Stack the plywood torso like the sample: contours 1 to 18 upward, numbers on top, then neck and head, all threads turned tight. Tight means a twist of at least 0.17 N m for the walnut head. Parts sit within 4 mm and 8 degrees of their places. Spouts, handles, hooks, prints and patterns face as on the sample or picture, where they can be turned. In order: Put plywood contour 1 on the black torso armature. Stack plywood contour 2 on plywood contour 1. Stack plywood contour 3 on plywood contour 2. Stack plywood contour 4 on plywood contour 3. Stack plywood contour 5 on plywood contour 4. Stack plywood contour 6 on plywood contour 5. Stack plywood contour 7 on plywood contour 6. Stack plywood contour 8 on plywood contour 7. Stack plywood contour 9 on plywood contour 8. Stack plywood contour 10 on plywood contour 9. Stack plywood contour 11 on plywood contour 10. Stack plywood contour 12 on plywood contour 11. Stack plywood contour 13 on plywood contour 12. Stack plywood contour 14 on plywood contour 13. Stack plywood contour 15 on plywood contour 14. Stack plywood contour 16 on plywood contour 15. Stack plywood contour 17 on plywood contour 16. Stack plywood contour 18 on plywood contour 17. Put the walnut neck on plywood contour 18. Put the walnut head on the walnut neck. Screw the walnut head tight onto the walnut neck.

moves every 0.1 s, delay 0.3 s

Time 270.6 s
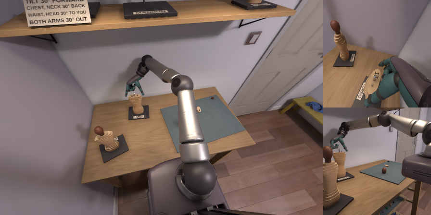C552 R456648392505589454401500490071t515487623i515604624m506544574r490541565l478540559e527591347

R564483493500519500500t500512501i500488501
R571492493500521500500t500513501i500488501
R575501494500522500500t500513500i500492499
R576506494500523500500t500504501i500501500
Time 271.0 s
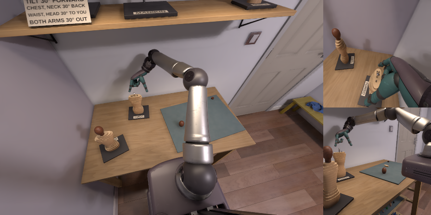C552 R466639391499589454400500502066t515490624i516600626m506544574r490540566l479540559e538581344

R575510495500524500500t500510500i500493500m500500499r500501498l500500499
R573513495500525500500t500504500i500496500m500500501r500501500l500499500e550483463
R571515496500526500500t500511500i500489500m500500498r500500498l500500499
R570517497500526500500t500498500i500502500m500500501r500500501l500500501
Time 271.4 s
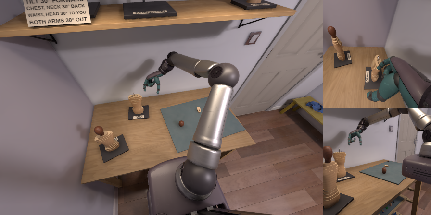C552 R489639389488589456404500527049t515503625i515592626m506544574r490540566l479540559e558570333

R568518497500526500500
R567519498500525500500
R566520498500525500500
R566521499500525500500
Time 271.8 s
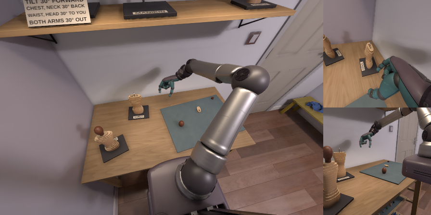C552 R511644389476589461415500553039t515510625i515585626m506544573r490540565l479539559e573564321

R566522500500526499500
R566524501500526499500
R566526502500526499500
R567528503500525500500
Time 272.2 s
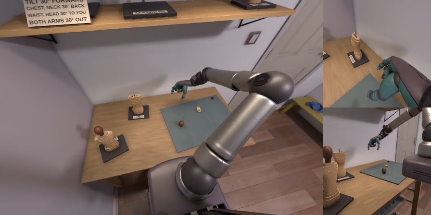C552 R532650389466589469433500574044t515506625i516588626m506544574r490541566l479539560e582563312

R566530504500525500500
R566531506500524500500
R564534507500523499500
R562537508500522499500
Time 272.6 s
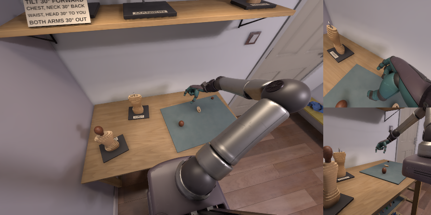C552 R555660391458589481460500592044t515506625i516588626m506544574r490541566l479539560e591566304

R559541508500520499500
R553544509501518500500
R541542508501514499500
R527538506501510499500
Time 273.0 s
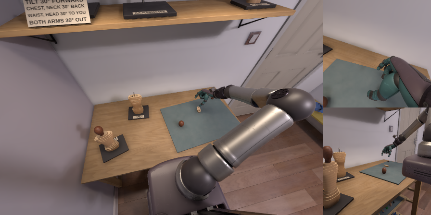C552 R575672394455589492483500599044t515506625i516588626m506544574r490541566l479539560e598573303

R513528503500506499500
R504518500
hold
R499503499
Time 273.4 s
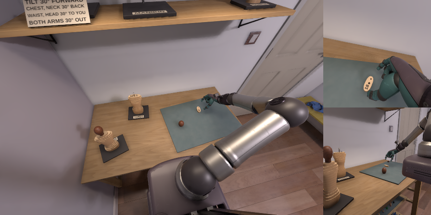C552 R586683397454589498496500600044t515506625i516588626m506544574r490541566l479539560e602581304

hold
hold
hold
hold
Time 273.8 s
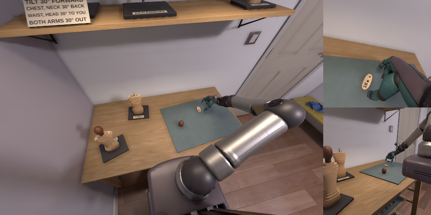C552 R586687397454589499497500600044t515506625i516588626m506544574r490541566l479539560e604584304

hold
hold
R498499499
hold
hold
R498498499
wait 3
R493506499
R487513499
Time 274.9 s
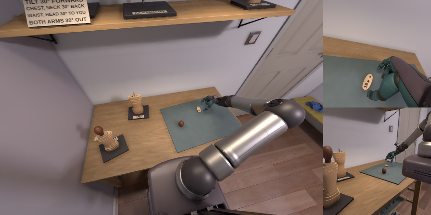C552 R586687397455589499497500600044t515506625i516588626m506544574r490541566l479539560e604584304

R483519499500501500500
R484521499
R489520499
R493517499t500504500i500496500
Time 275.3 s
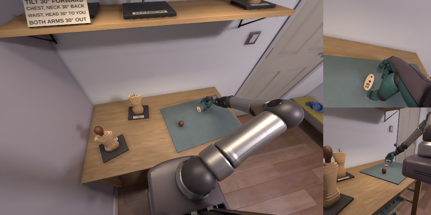C552 R583690397454589499498500600044t515506625i516588626m506544574r490541566l479539560e604586305

R496513499t500510500i500490500
R498510499t500510500
Rt500499500i500501500
Rt500504499i500497499m500500499r500500499l500500499
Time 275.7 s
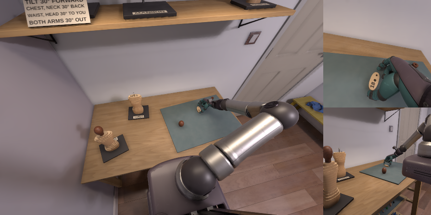C552 R580696397454589499498500600039t515510625i516584626m506544574r490541566l479539560e605591307

Rt500510499i500489499m500500497r500500497l500500497
Rt500517498i501484498l501500497
Rt500515498m500500497r500500497
Rt500518497i501482497m500500497r500500497l501501498
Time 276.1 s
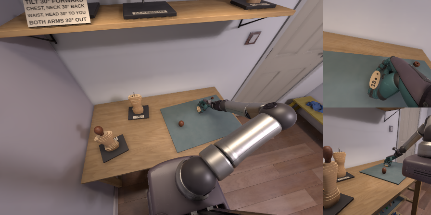C552 R580698398454589499498500600035t516513624i515582625m506544573r490541565l478539559e606592307

R499496499m500500497l501500498
R499490499i501481497m500500497r500500497l500500498
R499481499m500500497r500500497l500500498
R499475499
R499479499t501518498i502482498m500500497r500501497l500501498
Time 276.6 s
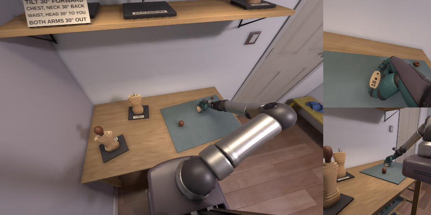C552 R580697397455589499498500600033t515514624i515581625m506544569r490540561l479540555e606592307

hold
Rm500500497l500501498
Rm500501498r499501499
hold
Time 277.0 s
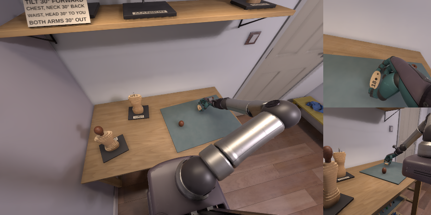C552 R580691397455589499498500600033t515514624i515580625m506544566r490541558l479540553e604587306

hold
R497491498r500501499l500501499
R491482498500501500500
R479470497501505500500
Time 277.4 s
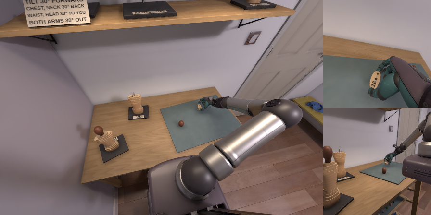C552 R580690397455589499498500600034t515514624i515580625m506545563r490542557l478541551e604586306

R466461495501510500500
R454457494500516500500
R447458492500519500500
R442462492500521500500
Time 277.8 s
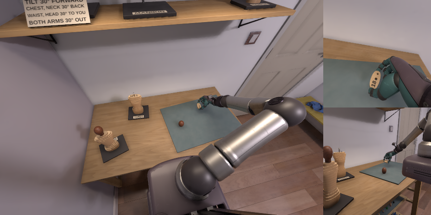C552 R576685397454589501501500600034t515514624i515580625m506545563r490543556l478542550e602582305

R441466491500523500500
R441468490500524500500
R441470490500524500500e457464505
R443472490500524500500e453466507
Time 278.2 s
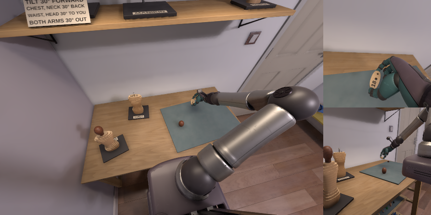C552 R560672396455589510522500598034t515514624i515580625m506545563r490543556l478542550e595567301

R444474491500524500500
R445475491500524500500
R446475492500524500500
R446475492500524500500
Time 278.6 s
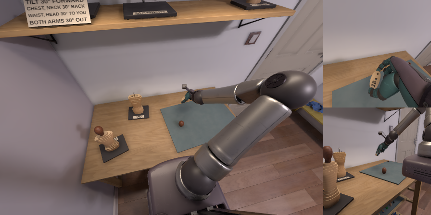C552 R542662394459589522547500588034t515514624i515580625m506545563r490543556l478542550e582556302

R446475492500524500500e455489511
R445475491500524500500e460495514
R444476491500524500500
R443475491500524500500
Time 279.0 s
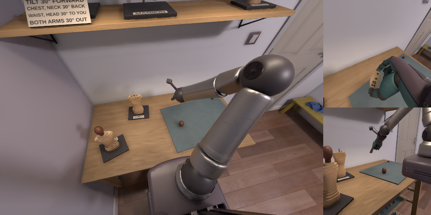C552 R523654392468589533571500570034t515514624i515580625m506545563r490543556l478542550e561546306

R441476491500524500500
R438476491500524500500
R436476491500524500500
R433479491499523500500
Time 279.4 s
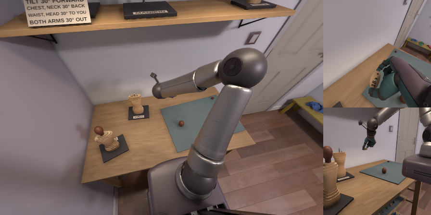C552 R507647391476588540585500552034t515514624i515580625m506545563r490543556l478542550e552546310

R433483491499521500500
R436489493500518500500
R441495495500515500500
R454500497
